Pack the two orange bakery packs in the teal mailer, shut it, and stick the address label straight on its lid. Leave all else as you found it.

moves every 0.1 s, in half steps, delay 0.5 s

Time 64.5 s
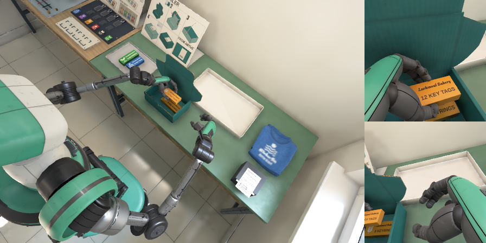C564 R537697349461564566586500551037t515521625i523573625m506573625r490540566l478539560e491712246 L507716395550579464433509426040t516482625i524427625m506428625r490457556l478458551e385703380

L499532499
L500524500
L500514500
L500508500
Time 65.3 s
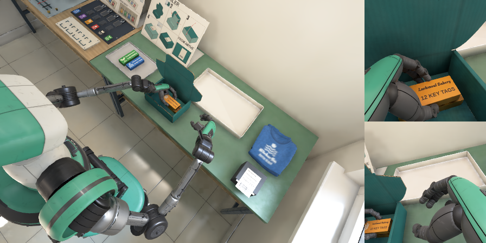C564 R537697349461564566586500551037t515521625i523573625m506573625r490540566l478539560e491712246 L507731394550578463432509427040t516482625i524427625m506428625r490457556l478458551e384707376

Lt501489498i499505499m500504499
Lt500496500i500502500m500502500
Lt500501500i500499500m500499500
Lt500501500i500499500
Lt500502500i500498500m500498500
Lt500502500i500498500m500497500
Lt500504500i500495500m500495500
Lm500494500r500501502l500500503
Lt500501500m500496500r501502508l500501504
Ll501503504
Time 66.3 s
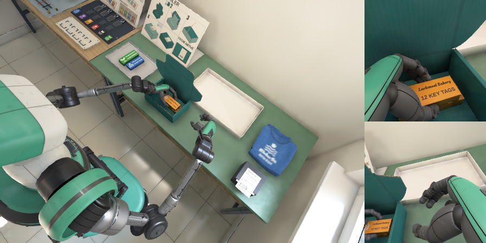C564 R537697349461564566586500551037t515521625i523573625m506573625r490540566l478539560e491712246 L507731394550579463432509427043t516484625i524426625m507426625r489457556l478458551e384707376

Li500499500r500501506l501502505
Lr500500507l500500503
Lt499500500r500500507l500500503
Lr500499507
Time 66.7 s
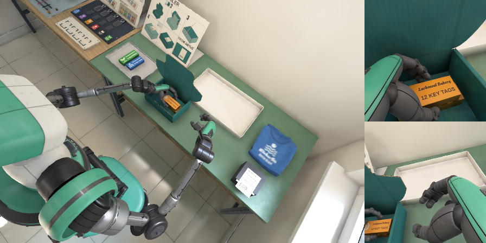C564 R537697349461564566586500551037t515521625i523573625m506573625r490540566l478539560e491712246 L507731394550579464432509427051t516487625i524421625m507421626r490458557l478458552e384707376

L499502501
L499496501r500500503
L499488501r500500503
L497472503501500499500r500501500
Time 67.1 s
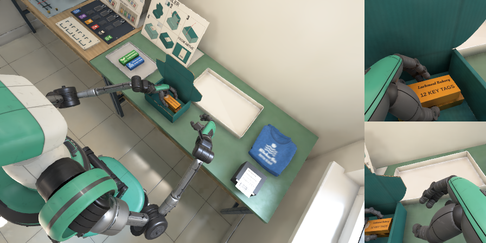C564 R537697349461564566586500551037t515521625i523573625m506573625r490540566l478539560e491712246 L507731394550579464432509427052t516487625i524420625m507420626r490460566l478460558e384707376

R499500501499498499500 L493458501504500499500r500500495
R490504507499494493500 L487442501510500499500
R479510513499490484500 L482432500514498498500r500500498
R468518521499484474500 L479422503518496500500r500500498e485484519
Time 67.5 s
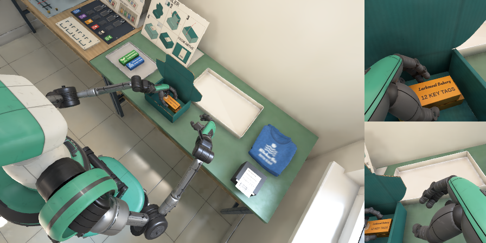C564 R537697349461564566586500551037t515521625i523573625m506573625r490540566l478539560e491712246 L507730394550579464432509427052t515487625i524420625m507420626r490460572l478461559e384707376

R456526529496478466500 L480416502524494500500e492480521
R447530534495474459500 L487412501528494499500
R443534538495470453500 L496412498528494499500
R441534539495468453500 L506408500528492499500
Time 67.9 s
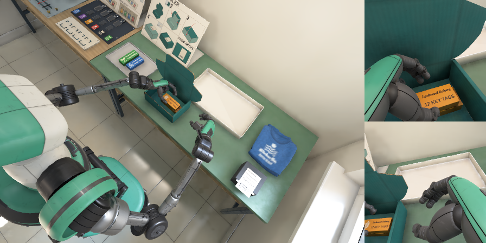C564 R535698350462566565585497553037t515521625i523573625m506573625r490540566l478539560e492712246 L505720395551580468433513427052t515487625i524420625m507420626r490460568l478461559e382706378

R440534538497468455500 L511408501530492497500
R441532537497470455500 L514414504530494497500
R444532537497472457500 L516420509528494499500
R447530537498474462500 L522430515527494500500e536462513
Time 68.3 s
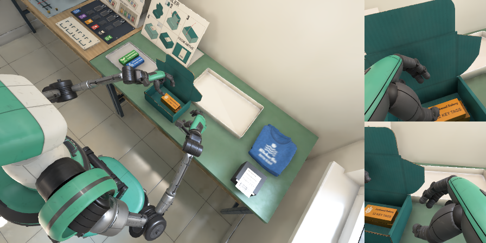C564 R526704357471577556570477568037t515521625i523573625m506573625r490540566l478539560e490712245 L501702396553584486437528428052t515487625i524420625m507420626r490460566l478461559e380703382

R453528534496478466500 L526442523526494499500e532462512
R460524530497482473500 L526456525520494498500
R469518525498484477500 L524468524516496499500
R476514519499488484500 L520480519511498498500
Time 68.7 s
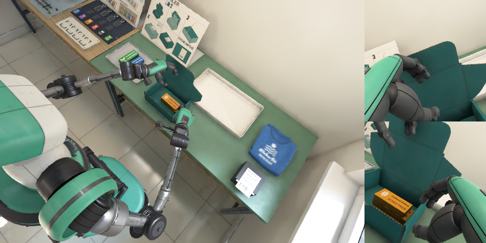C564 R513712365487586549541460582037t515521625i523573625m506573625r490540566l478539560e490713245 L504683397554584508442544432052t515487625i524420625m507420626r490460566l478461559e387697384

R485506513499494490500 L515488514509498498500
R493504507500498494500 L507494507
hold
hold
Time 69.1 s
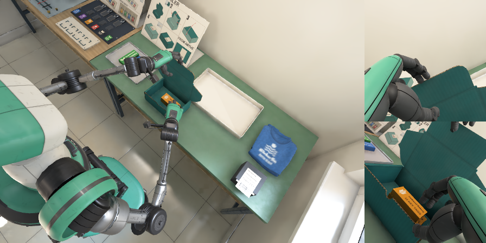C564 R504719372502589545515455588037t515521625i523573625m506573625r490540566l478539560e490713249 L510671403554581525445556438052t515487625i524420625m507420626r490460566l478461559e395688386

hold
R500506500 L501502501t500495500i500504500m500505500
R499514501 L503506503i500505500
R497522503 L507510505499500501500t500495500i500505500m500506500
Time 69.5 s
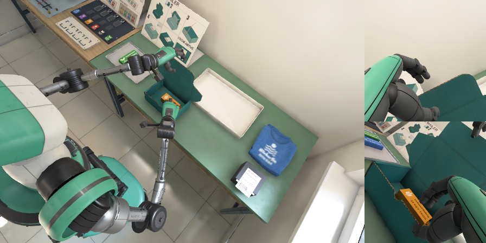C564 R502720374505589545510454588037t515521625i523573625m506573625r490540566l478539560e490713251 L512669405554579528446559440052t515487625i524420625m507420626r490460566l478461559e397687386

R498526504 L508510506t500495500i500505500m500506500
R498530504 L508510506499502501500t500496500i500505500m500506500
R496530504 L508512506t500496500i500505500m500506500
R494522500 L508512506499500501500t500495500i500505500m500506500
R495512497500502500500 L507512505t500495500i500505500m500506500
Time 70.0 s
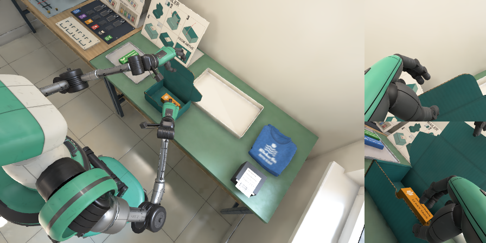C564 R501722374505589545510454588037t515521625i523573625m506573625r490540566l478539560e489714250 L512670406554579529446559440045t515484625i524423625m507423626r490460566l478461559e397687386

R496506496 L507510505499500501500t500495500i500505500m500506500
R496502496 L507510505t500495500i500505500m500506500
R496500496 L505506506t500495500i500505500m500506500
R496500496 L503504503t500495500i500505500m500506500
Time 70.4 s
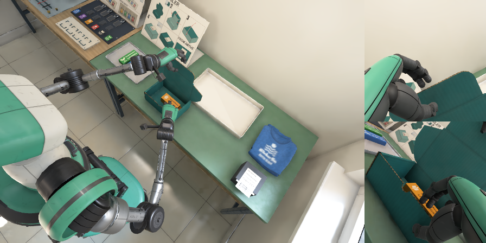C564 R501729375505589545510454588037t515521625i523573625m506573625r490540566l478539560e487715250 L514673407553580527445557440033t515478625i524430625m507431626r490460566l478461559e398687385

Lt500495500i500505500m500506500
L500500500t500494500i500505500m500506500
Lt500494500i500505500m500506500
Lt500494500i500505500
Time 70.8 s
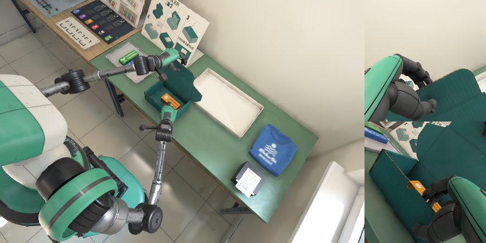C564 R500730374505589545511454588037t515521625i523573625m506573625r490540566l478539560e486716249 L516675408553581526444556439020t515472625i524436625m507439626r490460566l478461559e399687385

Lt500499499i500506500
Lt500493498i499503499m499504498
Lt501484494i498507497m499507496r500500497l500500498
Lt502475490i497509495m499510494l501500497
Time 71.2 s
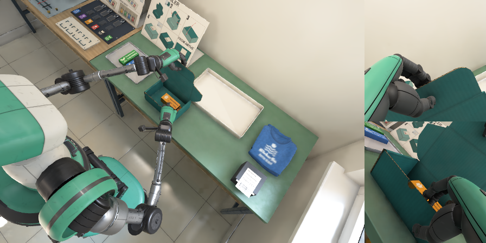C564 R499730374505589545511454588037t515521625i523573625m506573625r490540566l478539560e486716248 L516675409553581526444556439007t515466625i524442626m507446626r490460566l478461559e399687385

L499500499501500499500t503475490i498509496m499510494r500500497
L496500496504500496500m498511494r500500497l501499498
L489502488512500489500r500500497l501499498
L481508482519500483500r500500497l500500498
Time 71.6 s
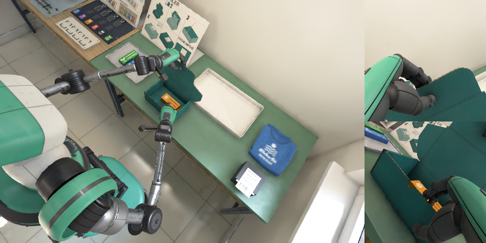C564 R499730374505589545511454588037t515521625i523573625m506573625r490540566l478539560e486716248 L516675409553581526444556439004t515466625i524445626m507449626r490460566l478461559e399687385

L478512479525502477500m502512493r500500497l500500498
L480520478528500475500e454546488
L480526478530500473500t502478491i498510496r500499497l500499498
L484532479531500472500
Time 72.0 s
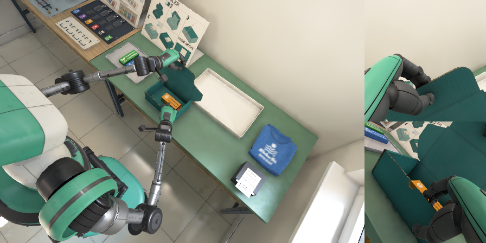C564 R500730374505589545511454588037t515521625i523573625m506573625r490540566l478539560e486716248 L516676408554579528445559440000t515463624i523447625m504450625r490460562l479460556e397689385

Ri501499500 L488540484531500472500t501480492l500499498
L491546487528500475500i497512495r499499499
L495542491522500480500t500483493m500515492l500499499
Ri500498500 L497536494516502488500
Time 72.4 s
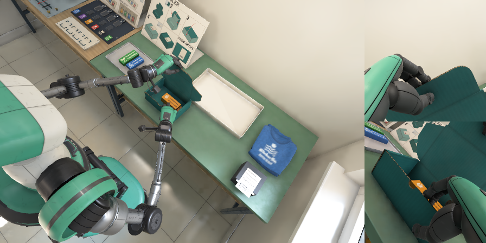C564 R499730374506589545511454588037t515521625i523573625m506573625r490540566l478539560e486716249 L511677404567562542457577453000t516461624i524445625m504449626r490460559l479460553e388699382

L503526497509502495500t500485494m499517490r500498499
L506518500501500499500
hold
Ri500499499
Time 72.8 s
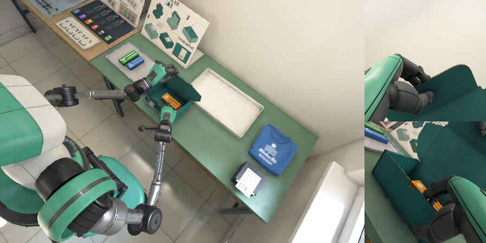C564 R499730374506589545511454588038t515521625i524574626m506573625r490540566l478539560e486716249 L508681400577537553475593472000t516458623i524445625m505447626r490459557l478459551e382709374

hold
L504512499t500491497i499505498m498509496
L503516497500500500500t500499500i500501500m500501500
L502524496501500499500t500501500i500499500m500499500
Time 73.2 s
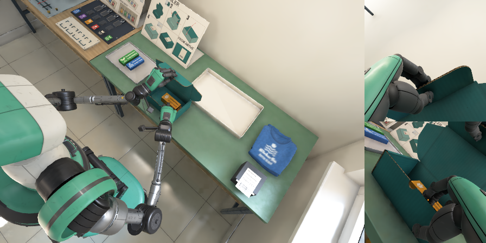C564 R499730374506589545511454588037t515521625i524573626m506573625r490540566l478539560e486716249 L507683400579530554479595478000t516459623i524446625m508447626r490457556l478458551e381710373

L499532496501500499500t500502500i500499500m501499499e495504497
L499538496503498497500t500503500i500499500m500500499e495504497
Ri500498500 L499540499504498496500t500503500i499499499m500500499
L500542500504500496500t500508500i500494499m499493498r500501502l500501501
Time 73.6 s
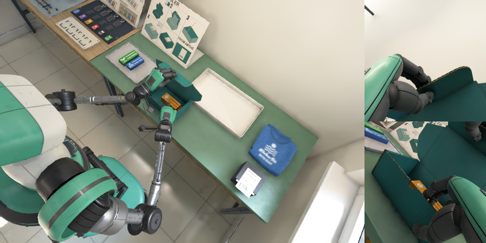C564 R499730374506589545511454588037t515521625i524573625m506573625r490540566l478539560e486716249 L507683400578530554480595478000t515459623i524446625m507447626r490457556l478458551e381710373

L503540503503500497500t500514501i499487499m499487497r500500504l501502505
Ri500498500 L504538504503500497500t500514501i500484499m498486496r500501504l500501504
L504536504503500497500i498487498m498491496r500502506l501502504
L504532507m497498497r500502505l501502503
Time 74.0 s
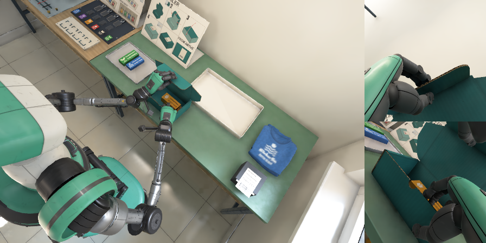C564 R499730374506589545511454588037t515521625i524573625m506573625r490540566l478539560e486716248 L507687399579526556482596480005t515461624i525442626m508441628r490457556l478458551e380711372

Ri500499500 L505528509i499498500m498503499r500500504l501501503
L505526509i500502501m498508500r500500503
L504524510i500505501m499512500l500500501
L502518509i500506501m499515499l500500501
